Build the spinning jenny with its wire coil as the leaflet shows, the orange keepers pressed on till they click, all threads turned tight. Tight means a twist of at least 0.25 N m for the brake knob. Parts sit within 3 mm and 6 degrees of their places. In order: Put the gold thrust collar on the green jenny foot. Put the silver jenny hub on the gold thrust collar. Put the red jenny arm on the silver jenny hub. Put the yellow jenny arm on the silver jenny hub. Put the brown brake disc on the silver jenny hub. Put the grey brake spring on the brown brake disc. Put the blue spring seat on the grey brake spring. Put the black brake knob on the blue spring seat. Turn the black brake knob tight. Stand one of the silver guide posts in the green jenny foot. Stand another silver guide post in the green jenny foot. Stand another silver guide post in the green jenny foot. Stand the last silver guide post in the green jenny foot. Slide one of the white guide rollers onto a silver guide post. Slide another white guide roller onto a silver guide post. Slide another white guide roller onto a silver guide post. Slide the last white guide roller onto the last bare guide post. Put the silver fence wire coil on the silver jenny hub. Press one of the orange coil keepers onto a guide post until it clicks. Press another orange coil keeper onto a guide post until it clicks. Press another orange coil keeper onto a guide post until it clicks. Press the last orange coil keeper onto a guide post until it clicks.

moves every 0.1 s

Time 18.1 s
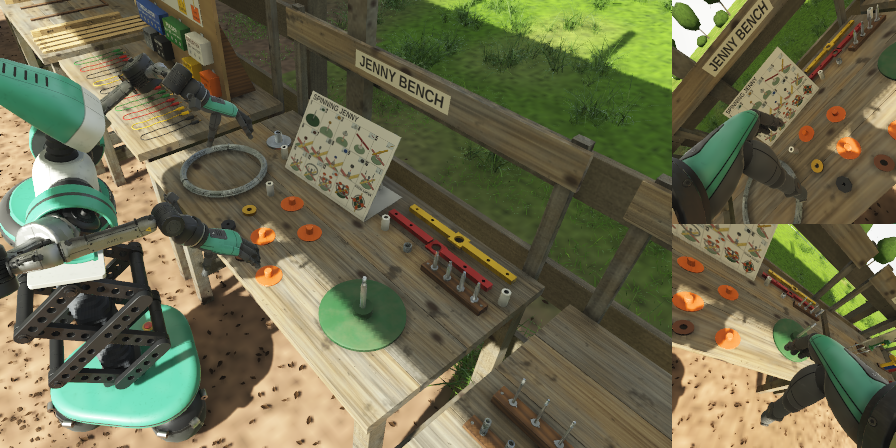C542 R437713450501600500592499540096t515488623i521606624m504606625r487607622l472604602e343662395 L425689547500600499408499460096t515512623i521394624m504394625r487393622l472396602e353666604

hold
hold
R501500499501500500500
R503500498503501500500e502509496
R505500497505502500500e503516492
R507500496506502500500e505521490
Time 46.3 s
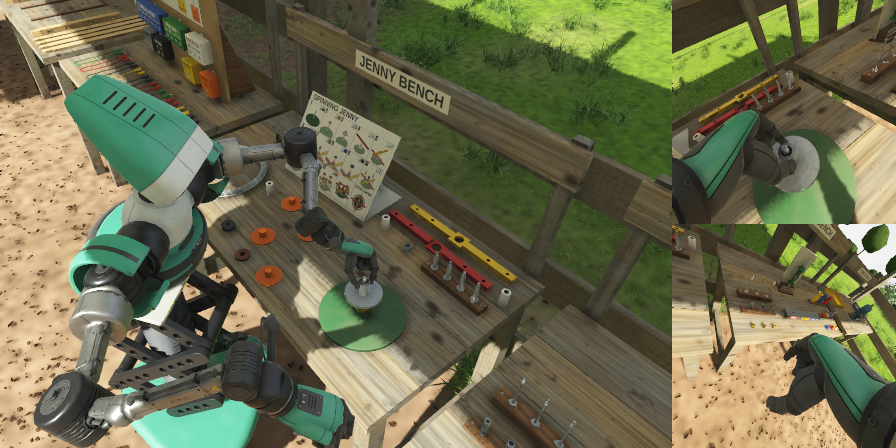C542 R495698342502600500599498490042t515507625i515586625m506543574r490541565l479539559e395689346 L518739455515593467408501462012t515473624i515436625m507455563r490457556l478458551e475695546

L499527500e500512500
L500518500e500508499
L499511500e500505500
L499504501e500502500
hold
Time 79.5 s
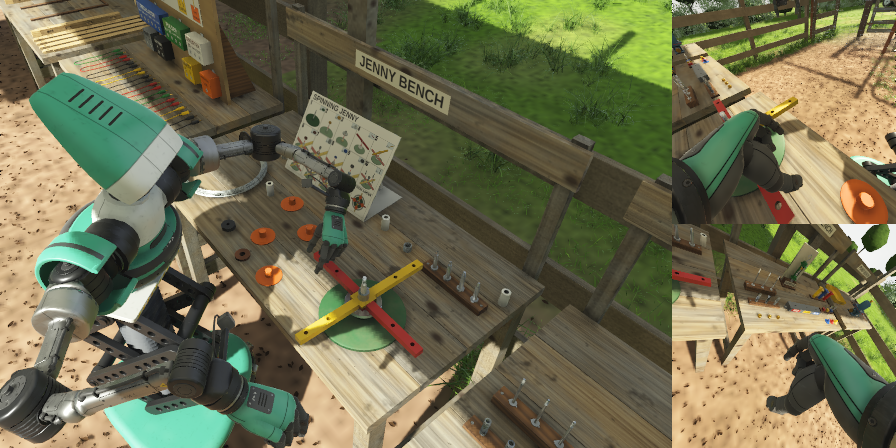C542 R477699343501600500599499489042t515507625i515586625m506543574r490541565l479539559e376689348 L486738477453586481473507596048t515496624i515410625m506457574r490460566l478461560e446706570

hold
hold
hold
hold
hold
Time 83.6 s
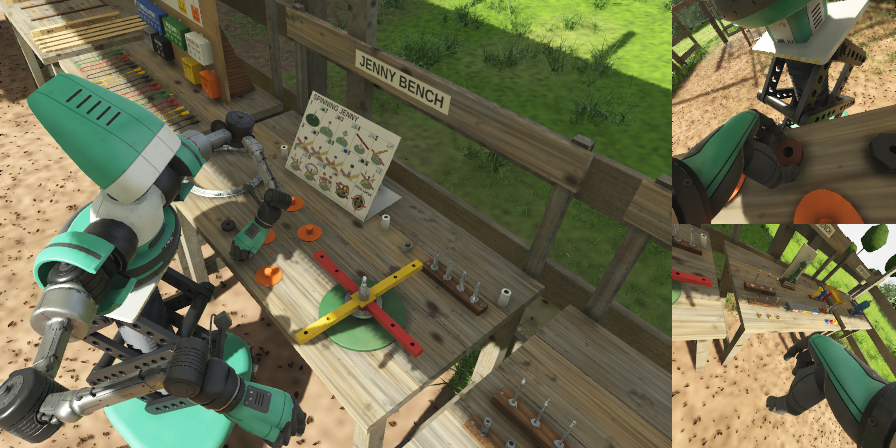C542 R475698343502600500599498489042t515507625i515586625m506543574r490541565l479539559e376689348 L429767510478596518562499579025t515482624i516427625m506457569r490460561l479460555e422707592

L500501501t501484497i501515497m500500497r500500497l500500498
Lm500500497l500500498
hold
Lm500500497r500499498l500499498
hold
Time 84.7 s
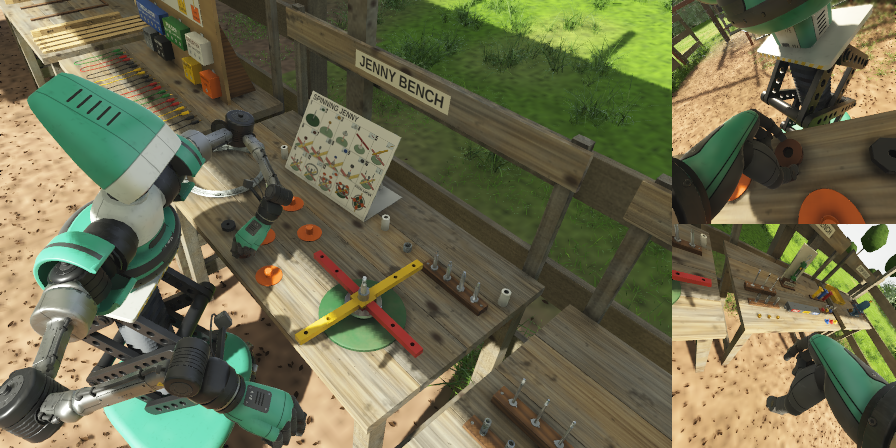C542 R475698343502600500599498489042t515507625i515586625m506543574r490541565l479539559e376689348 L431761509477596518560499580026t515482624i515427625m506455563r490458556l478458551e423707592

L532473481500489500500
L544476474500486500500
L547478472500484500500
L548478471500484500500
L547478472500484500500
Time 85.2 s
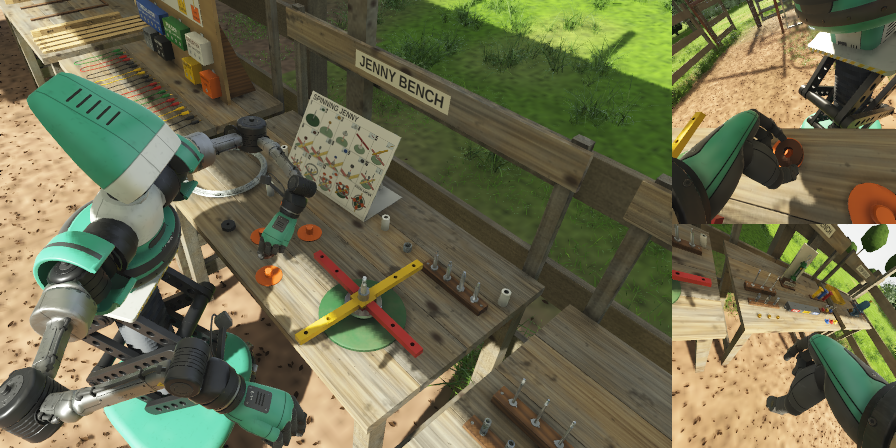C542 R475698343502600500599498489042t515507625i515586625m506543574r490541565l479539559e376689348 L453749496473595512538499592026t515482624i515427625m506455563r490458556l478458551e434707584

L547478472500484499500e525496477
L547477472500484499500e523492477
L548477472500484499500
L548478472500484499500
L547479472500484499500
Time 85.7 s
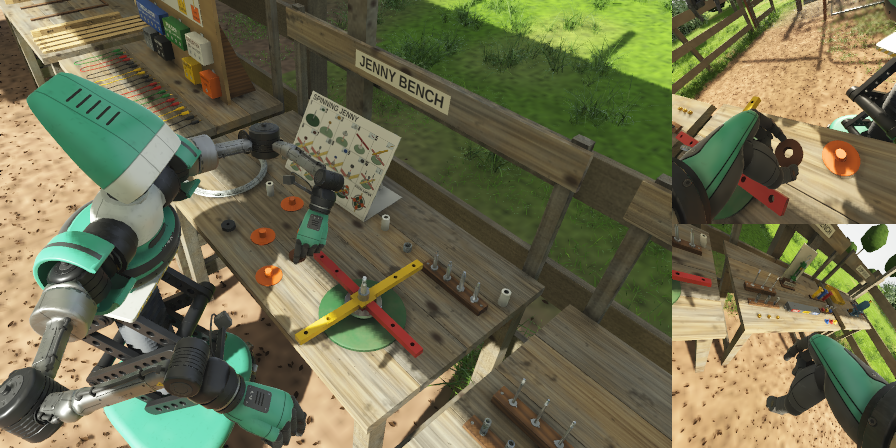C542 R475698343502600500599498489042t515507625i515586625m506543574r490541565l479539559e376689348 L477738481470595505512499599026t515482624i515427625m506455563r490458556l478458551e446704570

L547478472499484499500
L547477472499484499500
L547478472500483499500e517485466
L547478472500483499500e516483464
L548478472500484498500e514482461
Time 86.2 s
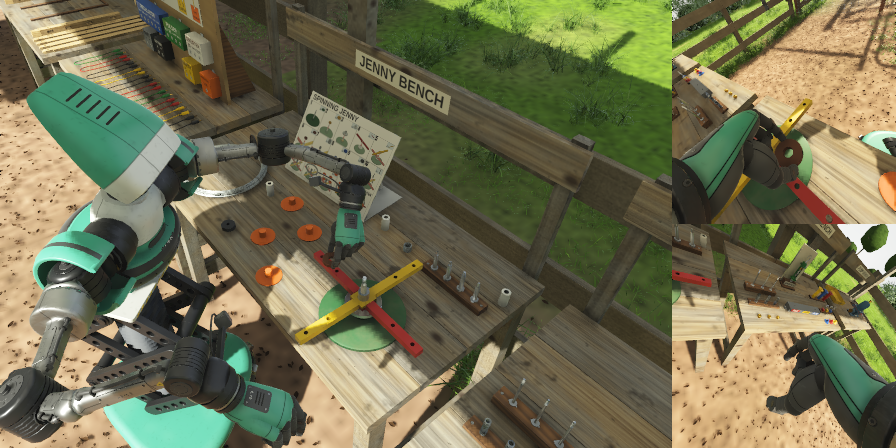C542 R475698343502600500599498489042t515507625i515586625m506543574r490541565l479539559e376689348 L500727467470595496483499599026t515482624i515427625m506455563r490458556l478458551e455699553

L547480472500484498500e512482458
L547480472500484499500
L539490477500486499500
L524509486500491499500
L511518495
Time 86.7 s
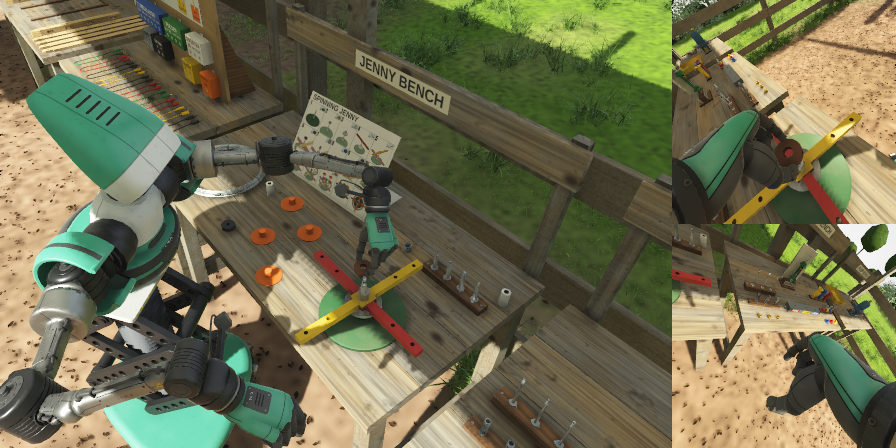C542 R475698343502600500599498489042t515507625i515586625m506543574r490541565l479539559e376689348 L518722456471595490464499593026t515482624i515427625m506455563r490458556l478458551e460692533

L504513500
hold
hold
hold
L500507499
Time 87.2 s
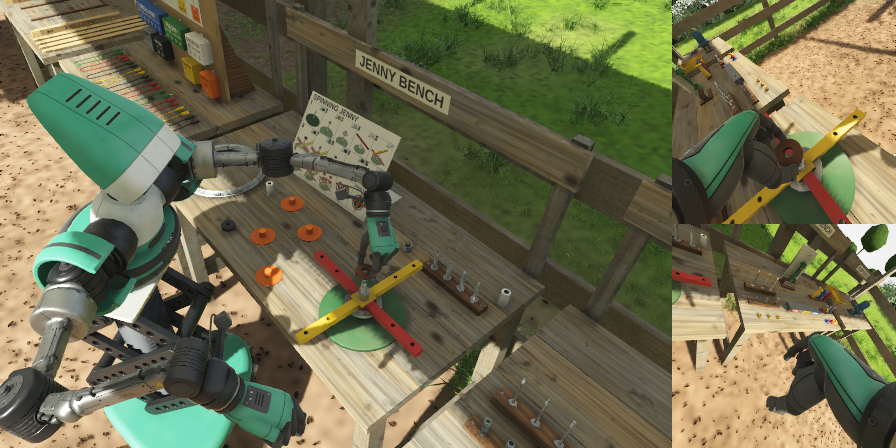C542 R475698343502600500599498489042t515507625i515586625m506543574r490541565l479539559e376689348 L519725455472596490463499593026t515482624i515427625m506455563r490458556l478458551e460694533

L500514498
L500519498
L500518499
L499516500
L499512500
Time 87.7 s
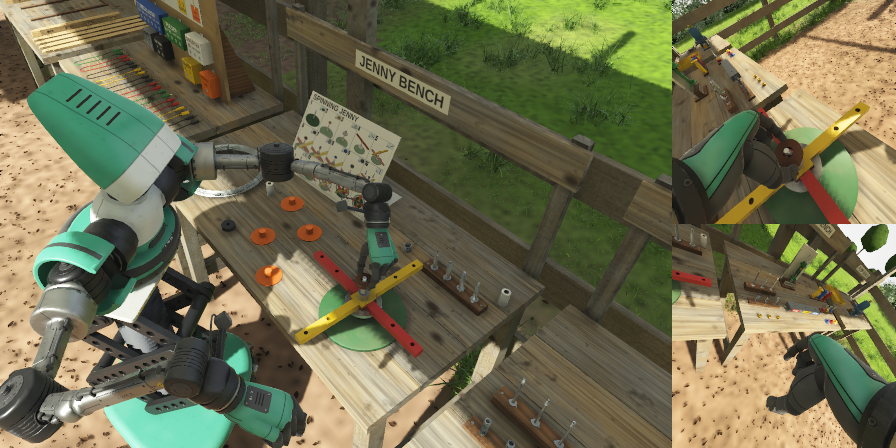C542 R475698343502600500599498489042t515507625i515586625m506543574r490541565l479539559e376689348 L519734455472595490463499593026t515482624i515427625m506455563r490458556l478458551e460698533

L500510500
L500511500
L500514500
L500516500
L499514500
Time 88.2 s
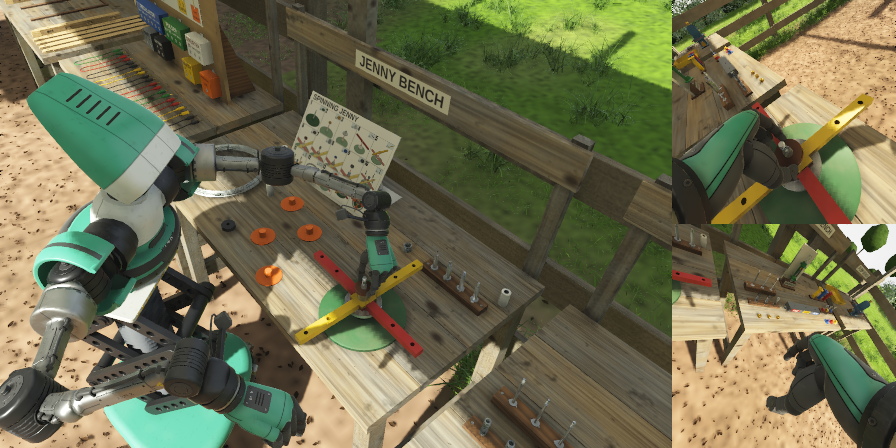C542 R475698343502600500599498489042t515507625i515586625m506543574r490541565l479539559e376689348 L519740455472596490463499593026t515482624i515427625m506455563r490458556l478458551e459701533

L499509500
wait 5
Lt500492499i501508499
L500499500t500501500i500501500
Li500499500
Lt500501500i500498500
L500498500t500501500i500498500
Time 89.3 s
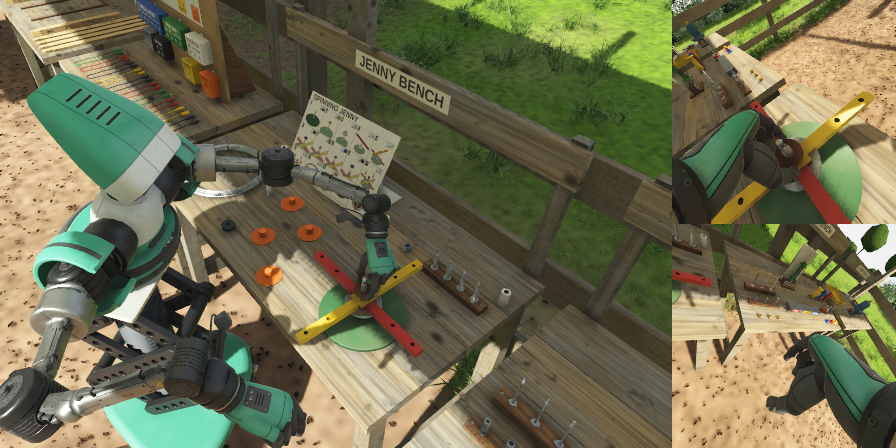C542 R475698343502600500599498489042t515507625i515586625m506543574r490541565l479539559e376689348 L519742455472595490463499593029t515484624i515425625m506455563r490458556l478458551e459703533

L500496501t500502500i500498500
L502487504500498500500t500508500i500492500m500501504r500500503l500501503
L506481510500495500500t500510500i500489500m500502507r500501504e499487510
L513485522500489499500m500502507r500502507l501502506e499490520
L518496534501484499500i500495500m500500506l501501503e496496528
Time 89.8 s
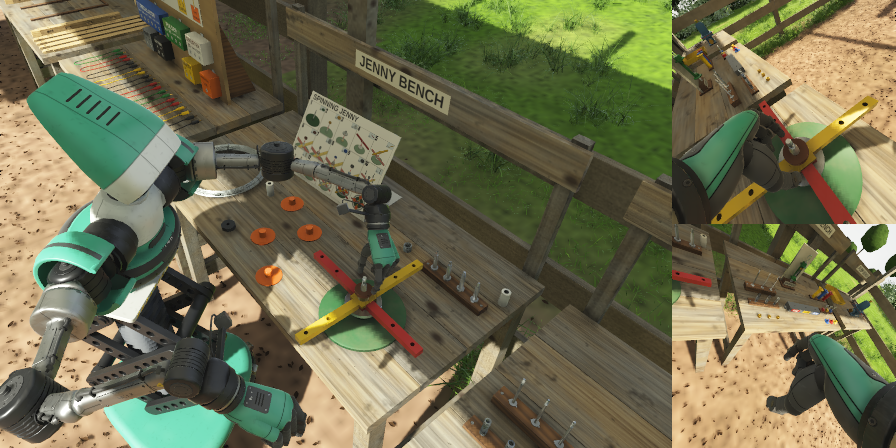C542 R475698343502600500599498489042t515507625i515586625m506543574r490541565l479539559e376689348 L521737457473596489459499591041t515492624i515415625m506456568r490458559l478459553e459699537

L521504539501482499500m500500505r500500504e495501530
L523505540501481498500r500500502l500500502
L523507539501481498500r500500502
L522505539501481498500r500500502
L522506539501482498500l500500502
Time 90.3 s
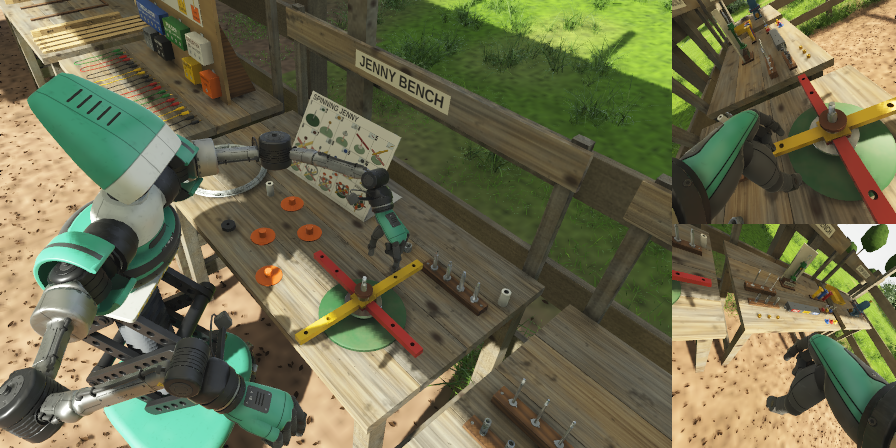C542 R475698343502600500599498489042t515507625i515586625m506543574r490541565l479539559e376689348 L533740478481596482429499571045t515495624i515413625m506457574r490459565l478460558e456700551

L522505539501482498500r500500501
L522506539501481499500e494496515
L522506539501481499500l501500501
L522505538502481498500
L522506538502481498500
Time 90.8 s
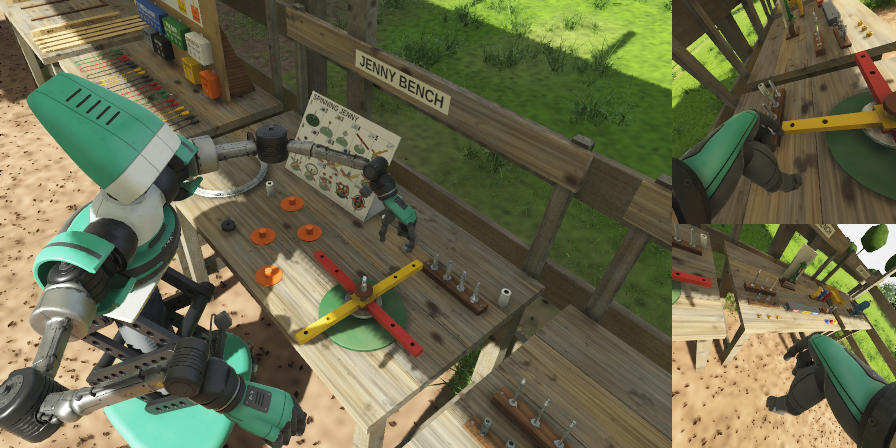C542 R475698343502600500599498489042t515507625i515586625m506543574r490541565l479539559e376689348 L545743498490597479410500544045t515495624i515412625m506457574r490459566l479461560e454699558

L522506538502482498500
L522510538501482498500
L519521534501484498500
L516531527501486498500
L510533516501492499500
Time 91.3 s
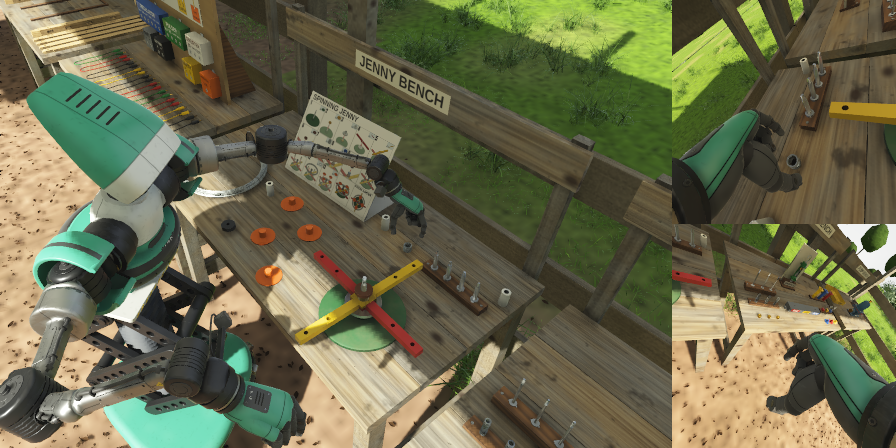C542 R475698343502600500599498489042t515507625i515586625m506543574r490541565l479539559e376689348 L555749514498598479402502519045t515495624i515412625m506457574r490459566l479461560e453701559

L504528507e501508496
L501516502
L500506500
L499500499500499500500
hold
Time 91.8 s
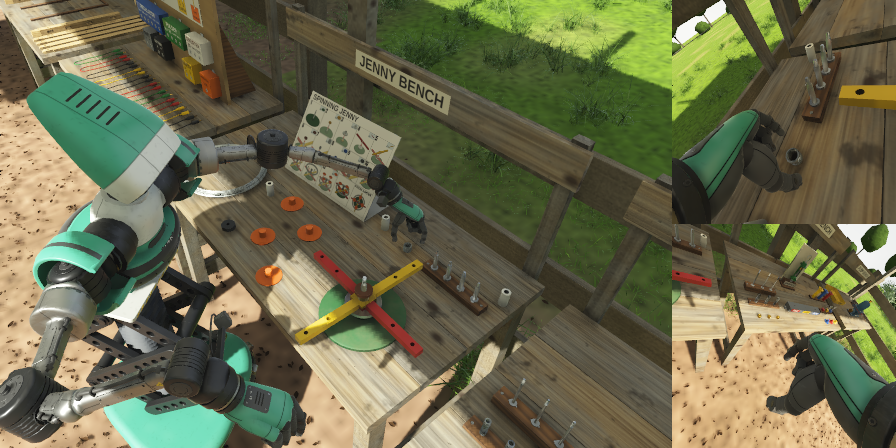C542 R475698343502600500599498489042t515507625i515586625m506543574r490541565l479539559e376689348 L556759517499598479401502513045t515495624i515412625m506457574r490459566l479461560e453704558

hold
hold
L500508499500501500500t500494500i500505500
L499515499t500489500i500511500
L499517499t500488500i500511500
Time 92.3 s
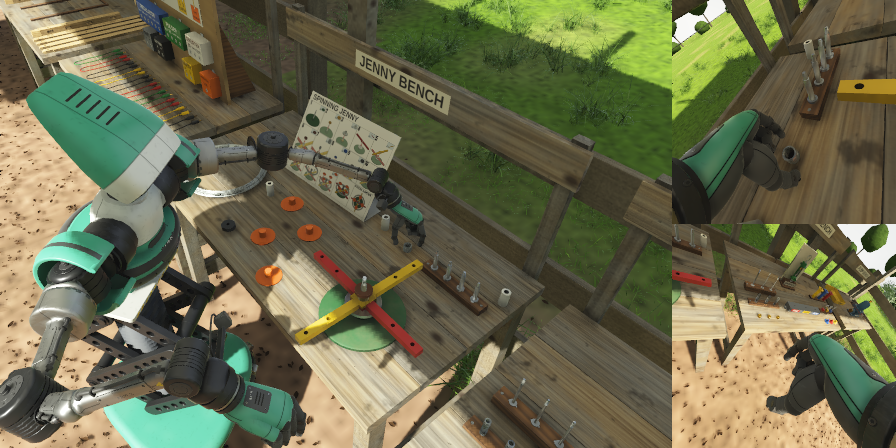C542 R475698343502600500599498489042t515507625i515586625m506543574r490541565l479539559e376689348 L556763517499598479401502514034t515487624i515420626m506457574r490459566l479461560e453705557

L499511500t500489500i500512500
L500506500t500491500i500512500
Lt500492500i500513500
Lt500491500i500512500
Lt500490500i500506500
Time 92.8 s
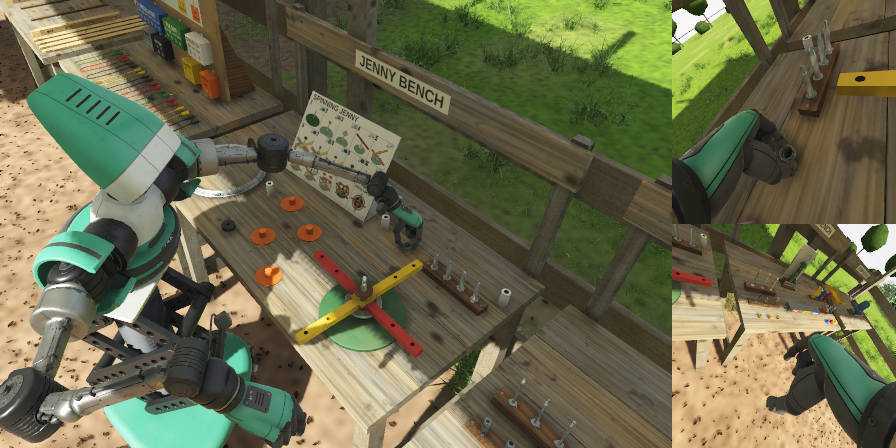C542 R475698343502600500599498489042t515507625i515586625m506543574r490541565l479539559e376689348 L556765517499598479401502514013t515474625i515437626m506457574r490459566l479461560e453707557

Lt501500500i500503499
Lt500497498i501507497m500500499r500500499l500500499
Lt501494497i502512496m500500497r500500497l500500497
Lt501489497
L499498500t501488497m500500497r500500497l501500497
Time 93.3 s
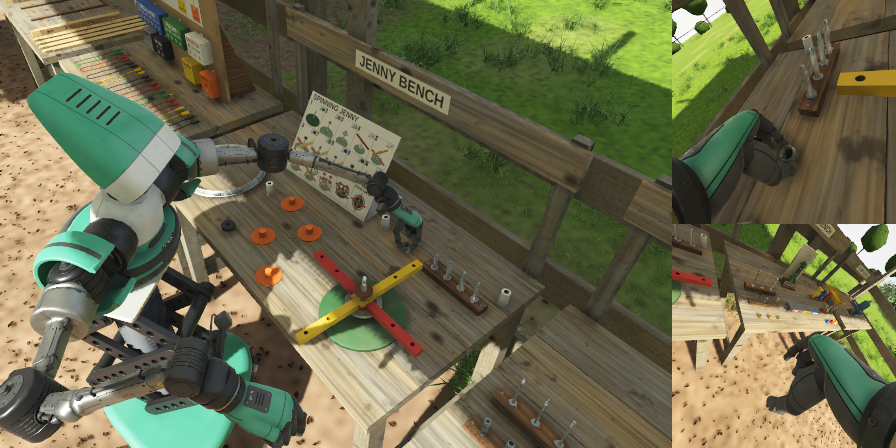C542 R475698343502600500599498489042t515507625i515586625m506543574r490541565l479539559e376689348 L556765517499598479401502514012t515475624i516439625m506456571r490459563l479461557e453707557

L499494499m500500497r500500497l501499498
L498485497m500500497l501499498
L495475492t500489498i501510497m500500497r500500497l500500498
L487469479
L479469467m500500497r500499497l500500498e495482512
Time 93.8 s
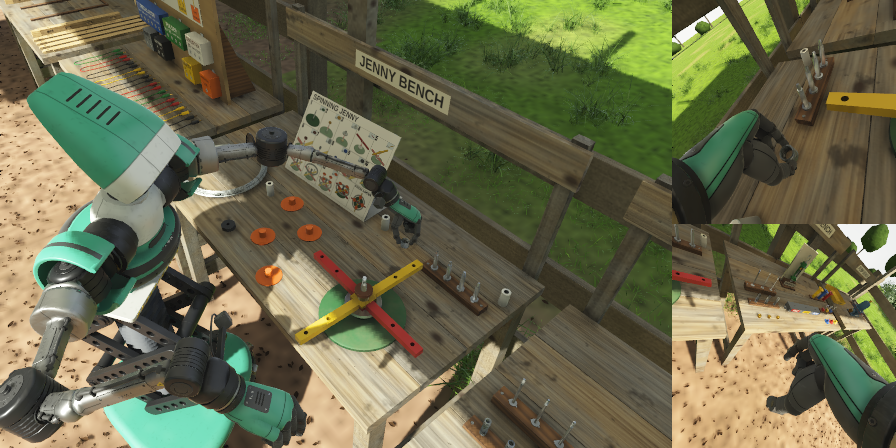C542 R475698343502600500599498489042t515507625i515586625m506543574r490541565l479539559e376689348 L553755511499598479401502514012t515474624i515439625m507456567r490460560l479460554e452703560

L475470460e497482508
L474471459i502510497m500500497r500499498l500499498e499484504
L474472458e500486500
L474472458m500499498r500499498
L474471458
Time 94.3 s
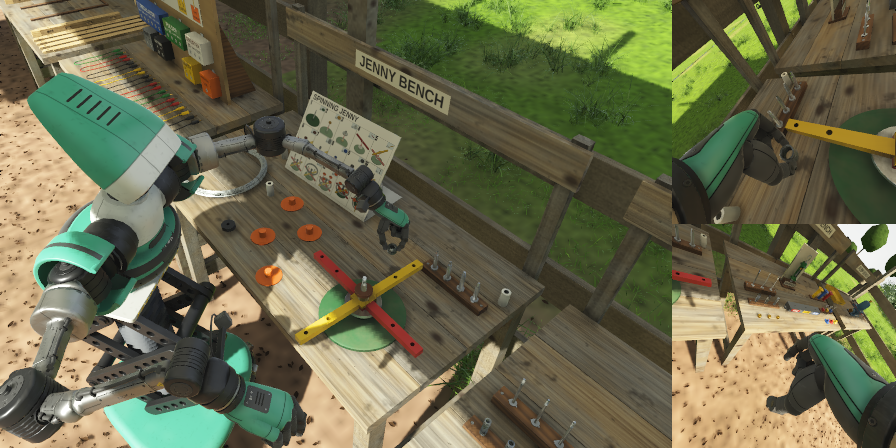C542 R475698343502600500599498489042t515507625i515586625m506543574r490541565l479539559e376689348 L540741490499598480401502514012t515474624i516439625m507456563r490458557l478459552e452695562

L474471458m500499499l500499499
L474471459
L474471459e505484485
L474472459e505483483
L474472458e506485479
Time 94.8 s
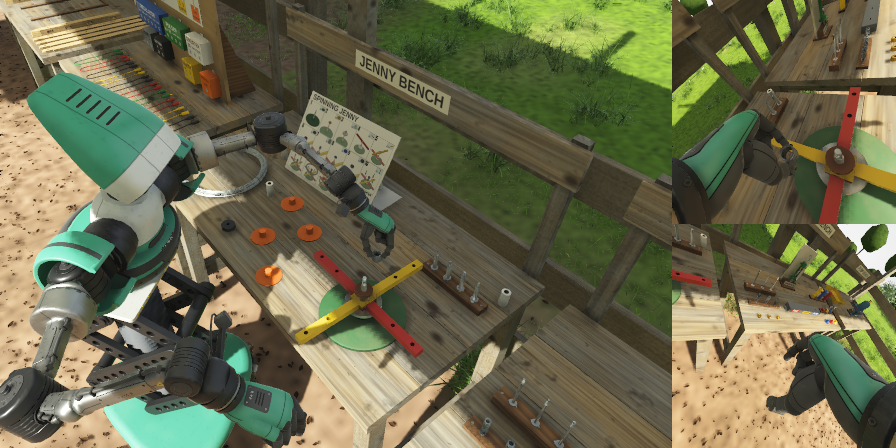C542 R475698343502600500599498489042t515507625i515586625m506543574r490541565l479539559e376689348 L528728471499598480401502514012t515474624i516439625m507455563r490458556l478458551e454688555

L474474458e505485478
L476478460
L483495473
L491512486
L497515497499500500500
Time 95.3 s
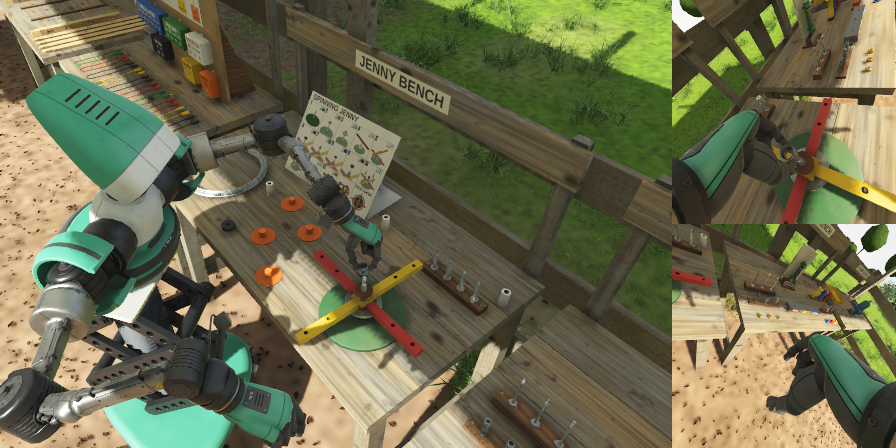C542 R475698343502600500599498489042t515507625i515586625m506543574r490541565l479539559e376689348 L518724455499598480401501514012t515474624i516439625m507455563r490458556l478458551e457684546

hold
L500500501
Lt502489498i501510497r499499500
hold
hold
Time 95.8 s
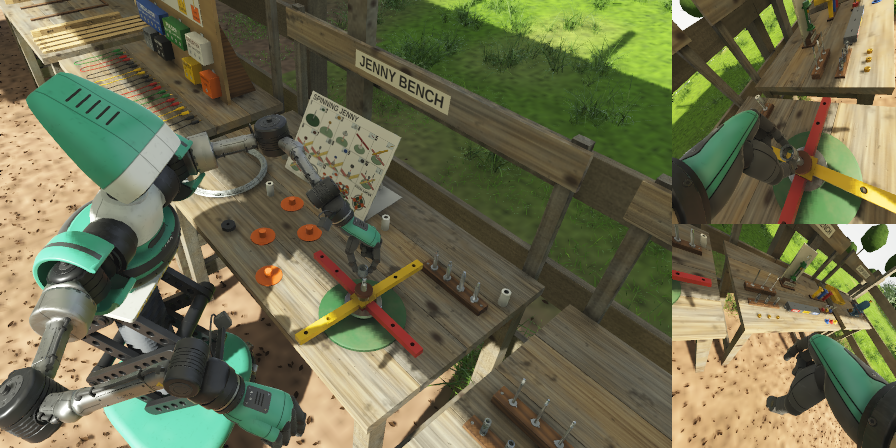C542 R475698343502600500599498489042t515507625i515586625m506543574r490541565l479539559e376689348 L518724455499598479401502514012t516474624i516438625m507455563r490457556l478458551e457685547

L503503500501500500500
L505506499502500500500
L504505499502500500500
hold
hold
hold
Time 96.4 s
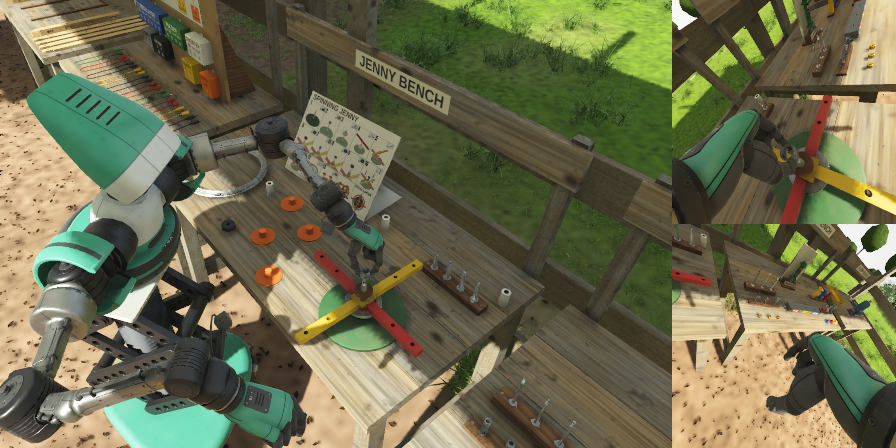C542 R475698343502600500599498489042t515507625i515586625m506543574r490541565l479539559e376689348 L519726455499598481401501514012t516474624i515438625m507455563r490457556l478458551e457686545

L499507501t500490497
L499514501501500500500
L499519500
L499518499
L499518500
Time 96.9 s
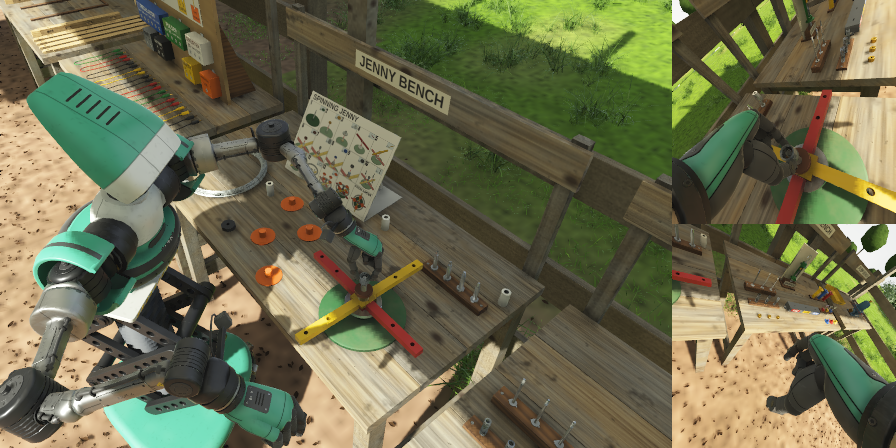C542 R475698343502600500599498489042t515507625i515586625m506543574r490541565l479539559e376689348 L519733455499598482401501514012t516474624i515438625m507455563r490457556l478458551e458688545

L499516500
L500512501
L500509500
L500504500
hold
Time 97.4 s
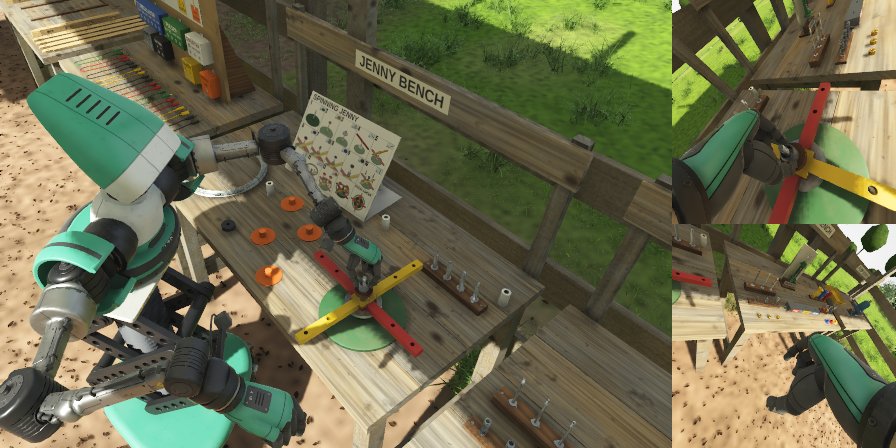C542 R475698343502600500599498489042t515507625i515586625m506543574r490541565l479539559e376689348 L519739455499598482401501514012t516474624i515438625m507455563r490457556l478458551e458691545

hold
hold
Lt499491498i501508498
Lt499501501i500495502m500500502
Lt499515503i499475503m500499503r500501502l501501501
Lt499530501i498470501m500500505r500502506l501502503
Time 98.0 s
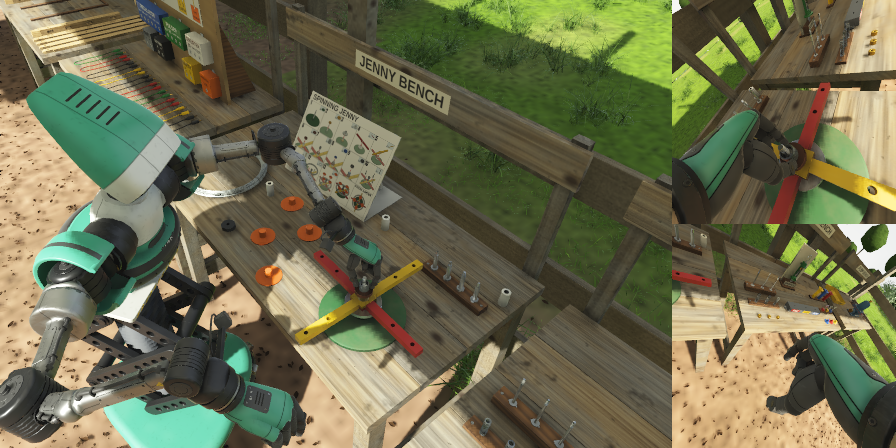C542 R475698343502600500599498489042t515507625i515586625m506543574r490541565l479539559e376689348 L519739455499598482401501514020t515478625i515430628m507455564r490457556l478458551e458691545

Lt500533498i500472498m500501506r500502508l500501504
Li501478495m499500506l501502506
Lt500512497i501485496m499500505r500501505l500501505
Lt500505499m500501504r500500502
Lr500500501l500500502
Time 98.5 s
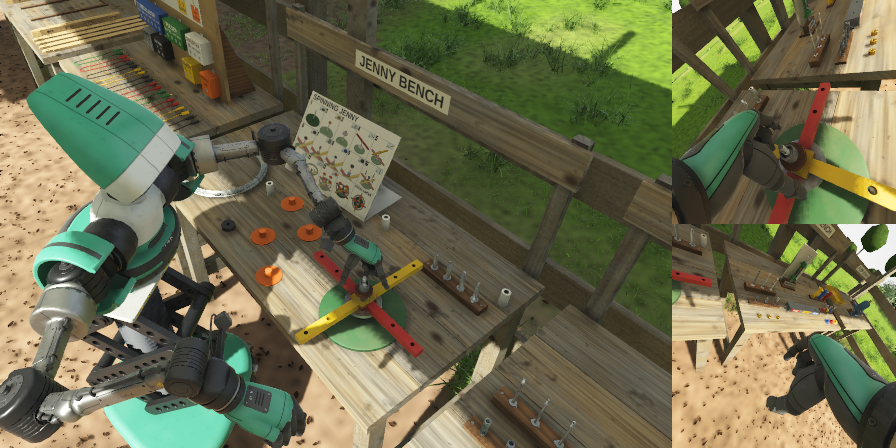C542 R475698343502600500599498489042t515507625i515586625m506543574r490541565l479539559e376689348 L519739455499598482401501514070t515512623i515397624m506456573r490460566l478461559e458691545

hold
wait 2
L500498500t500495501i500506501e500494499
L500495501t500489501i500511501e500494500
L499486502t500488501i500511500
L496481505500499500500t500489499
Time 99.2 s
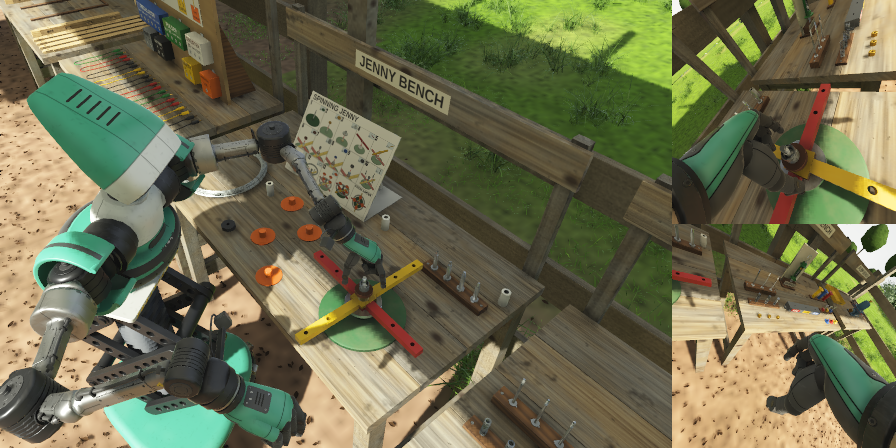C542 R475698343502600500599498489042t515507625i515586625m506543574r490541565l479539559e376689348 L519737455499598482401501514058t515504624i515406627m506456574r490460566l478461559e458689545

L489481516500497500500t500489493i500508490
L481488529501495501500t500488486i500512483
L477493537501493501500t501489484i501511484
L477497537501493501500t500496491i500502492
L481500530501495500500t500499497i500499500e487497528
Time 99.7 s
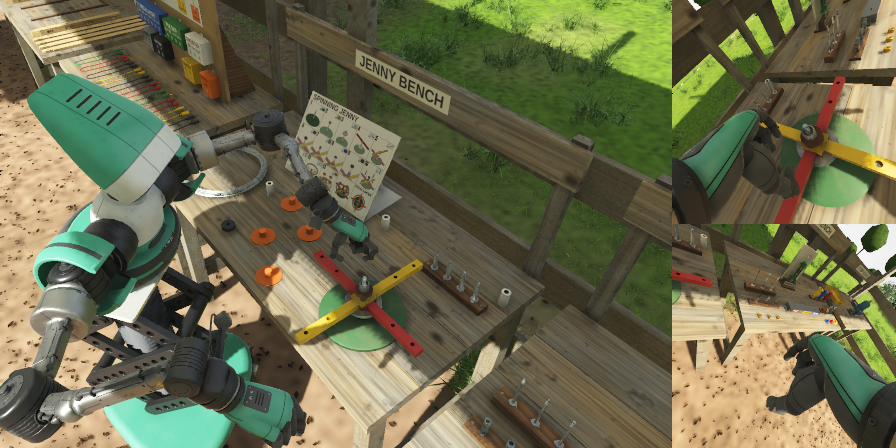C542 R475698343502600500599498489042t515507625i515586625m506543574r490541565l479539559e376689348 L510731469500598483400501505030t516485609i516422608m506456574r490460566l478461559e453687558

L486501522501496501500t500497499i500501500m500500499r500500499l501500499
L492500512t500498498i500502499m499500500r501500500l501500500
Lt500499500i500501500
L500500500500500500500t500497499i500503499m500500498r500500498l500500499
Lt500494499i501506498m501500497r500500497l500500497
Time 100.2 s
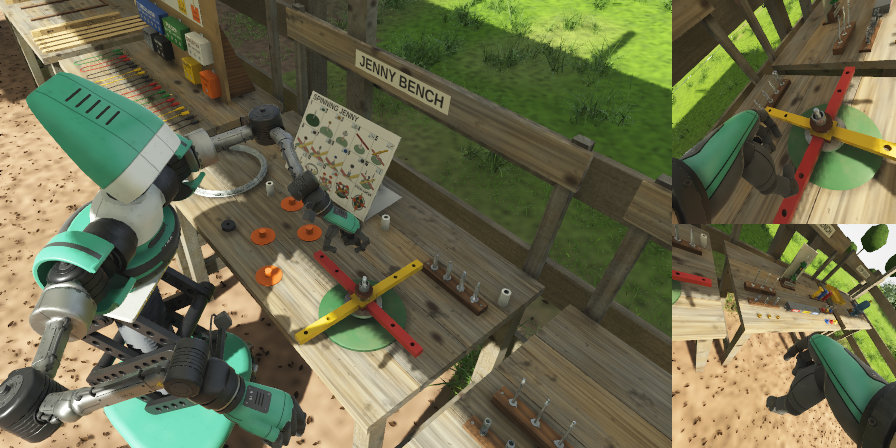C542 R475698343502600500599498489042t515507625i515586625m506543574r490541565l479539559e376689348 L506731475500599483400500501029t516484608i516423609m506456574r491460566l479461559e450686563

Li501505498m501500497l501500497
Lt501502500i500497500m500500502r500500502l500500502 B500501503
Lt500504500r500500502l500500502 B502503512
B504506526
Lm500500501r500500501l500500501 B506510540
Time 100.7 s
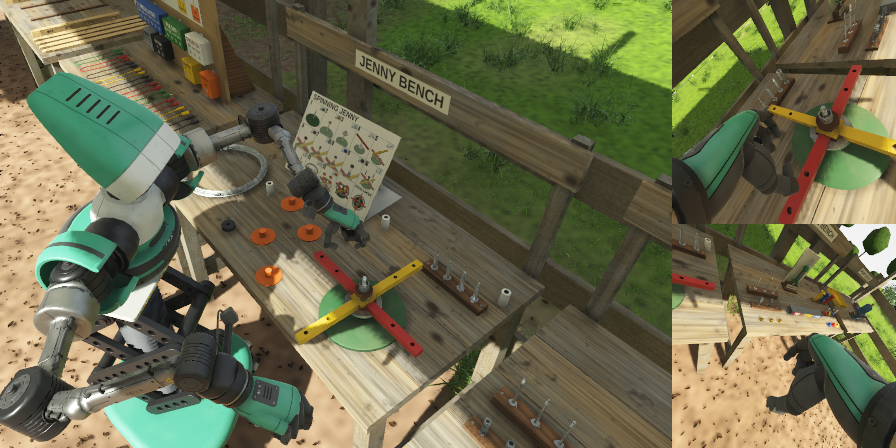C542 R480698347502600500600498493042t515507625i515586625m506543574r490541565l479539559e381689349 L507731480501599484400501498027t516482607i516423608m506456574r490460565l479461559e448686567

B507514553
B508517563
B509518571
B509519577
B510520580
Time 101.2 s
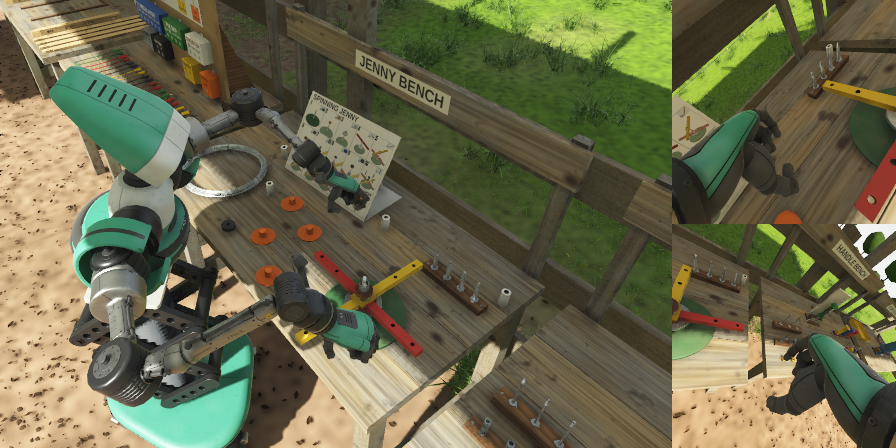C542 R511698386502600500599498515042t515507625i515586625m506543574r490541565l479539559e414689365 L509731521505599484403501476028t516483607i516423608m506456574r490460566l479461560e431686592

B510521581
B510521578
B509519573
B508517566
B507514556
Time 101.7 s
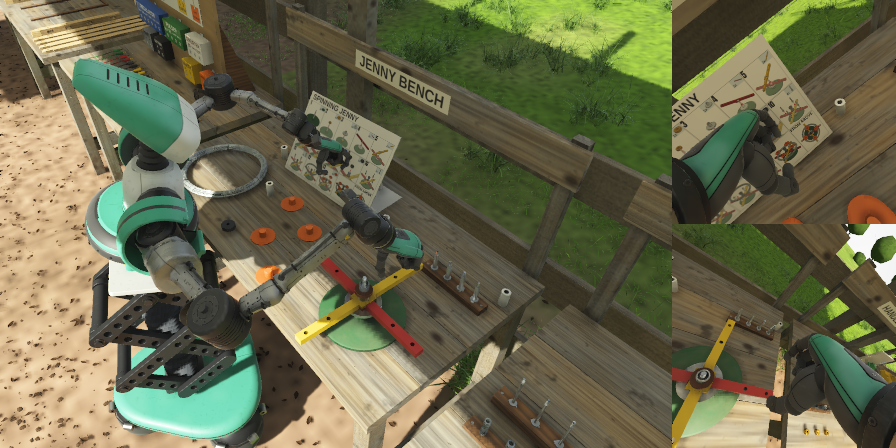C542 R535698434501600501592499538042t515507625i515586625m506543574r490541565l479539559e448689392 L499731564508599485412500453028t516483607i516423608m506456574r490460566l479461560e405687616

B506511544
B504507530
B502504517
hold
hold
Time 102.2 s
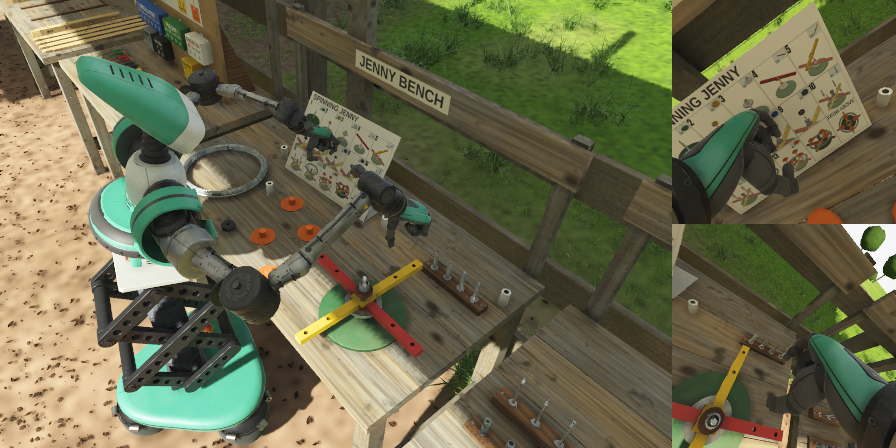C542 R542698459501600501587498549042t515507625i515586625m506543574r490541565l479539559e458689405 L491731584510599486418500443028t516483607i516423608m506456574r490460566l479461560e393687623

hold
hold
hold
L493490504
L485482509500499500500
